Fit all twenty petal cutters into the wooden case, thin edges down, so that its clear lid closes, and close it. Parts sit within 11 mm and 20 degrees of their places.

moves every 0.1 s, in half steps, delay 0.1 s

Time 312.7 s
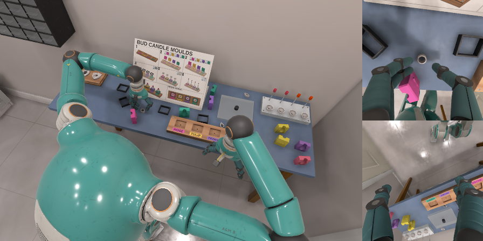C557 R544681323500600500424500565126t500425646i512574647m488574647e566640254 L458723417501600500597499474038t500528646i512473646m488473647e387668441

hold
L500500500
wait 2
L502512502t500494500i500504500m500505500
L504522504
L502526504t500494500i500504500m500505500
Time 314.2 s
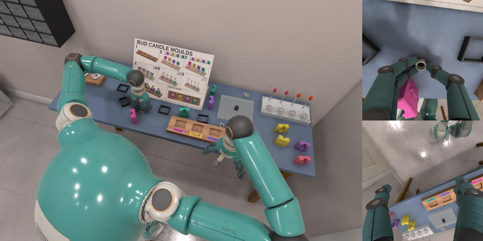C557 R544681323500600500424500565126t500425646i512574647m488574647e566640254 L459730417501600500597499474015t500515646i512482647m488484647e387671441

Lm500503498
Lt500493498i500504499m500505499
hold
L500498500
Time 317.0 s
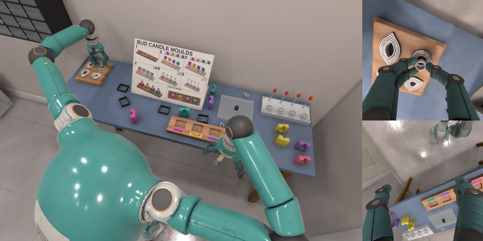C557 R544681323500600500424500565126t500425646i512574647m488574647e566640254 L391722496501600500600499503013t500514646i512482647m488484647e362654428

hold
hold
hold
L500502500
L500506502
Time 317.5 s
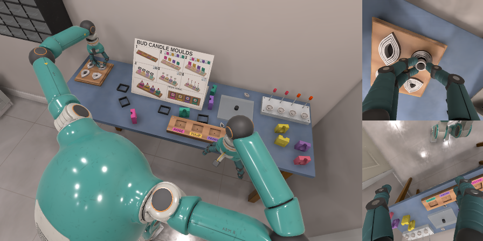C557 R544681323500600500424500565126t500425646i512574647m488574647e566640254 L391722497501600500600499503013t500514646i512483646m488485647e362655428

L500508502
L500506502
L500504500
hold
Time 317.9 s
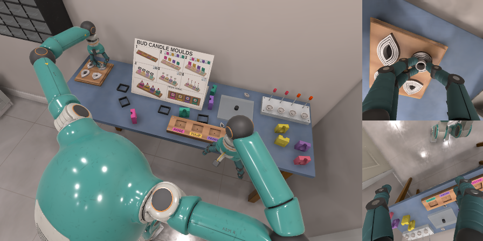C557 R544681323500600500424500565126t500425646i512574647m488574647e566640254 L391724497501600500600499503013t500514646i512483646m488485647e362655428

L500502500
hold
hold
hold
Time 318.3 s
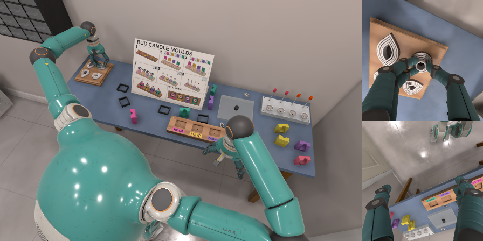C557 R544681323500600500424500565126t500425646i512574647m488574647e566640254 L391724497501600500600499503013t500514646i512483646m488485647e362655428

L500502500t500497499i500502499m500502499
Lt500499500i500500501m500500501
Lt500502500i500498500m500498500
Lt500503500i500497500m500497500
L500498500t500504500i500496500m500496500
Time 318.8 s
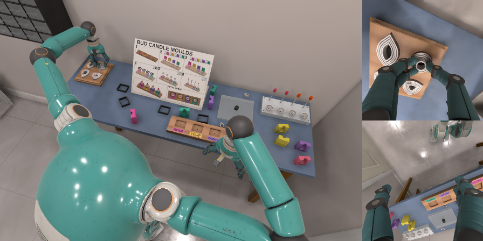C557 R544681323500600500424500565126t500425646i512574647m488574647e566640254 L391724497501600500600499503016t500516646i512481647m488484647e362655428

L500492500t500507500i500494500m500494500
L500472500t500507499i500496500
L502450496t500503499i500499500m500498500
L510424483i500503500
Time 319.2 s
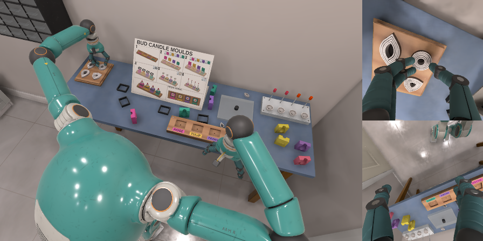C557 R544681323500600500424500565126t500425646i512574647m488574647e566640254 L391720497501600500600499503028t500522646i512476647m488479647e362655428

L520410464i500503500
L536416440
L550434418
L562456401
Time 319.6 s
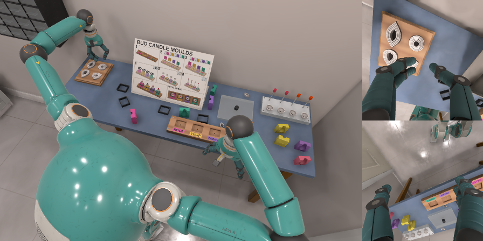C557 R544681323500600500424500565126t500425646i512574647m488574647e566640254 L397703487501600500600499503026t500522645i512479647m488479647e359647424

L569476388500500500500
L572490382e481476470
L572498382
L571502388
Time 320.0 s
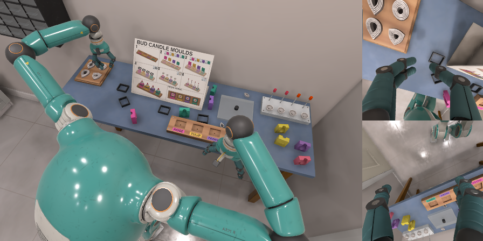C557 R544681323500600500424500565126t500425646i512574647m488574647e566640254 L412697463500600501600500503026t500522645i512479647m488479647e354639416

L564502399
L555504414
L547506429
L533512450
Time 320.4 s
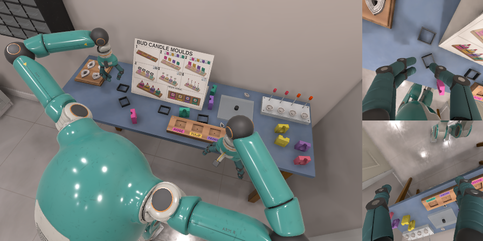C557 R544681323500600500424500565126t500425646i512574647m488574647e566640254 L424698443500600501600500503026t500522645i512479647m488479647e354639415

L521518468
L510514485
hold
hold
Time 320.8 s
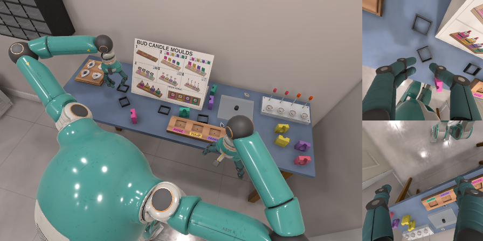C557 R544681323500600500424500565126t500425646i512574647m488574647e566640254 L428701437501600500600499503026t500522645i512479647m488479647e355641418

hold
B501499499
B504495498
B509489496
B514483493
B519478491
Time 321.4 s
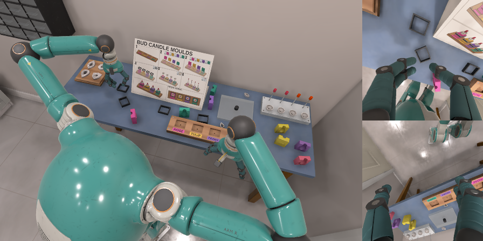C557 R546681323500600500424500565126t500425646i512574647m488574647e568640254 L431701437501600500600499503026t500522645i512479647m488479647e359641418

B523473489
B526469487
B527467486
B529465485
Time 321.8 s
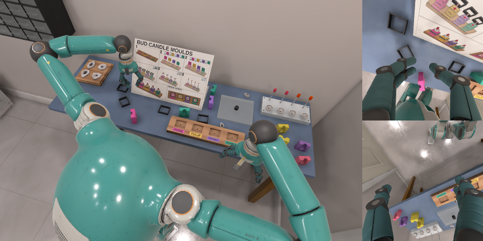C557 R561681319500600500427500568126t500425646i512574647m488574647e581640249 L450701437501600500600499499026t500522645i512479647m488479647e377641420

B530464485
B530463485
B530464485
B528466485
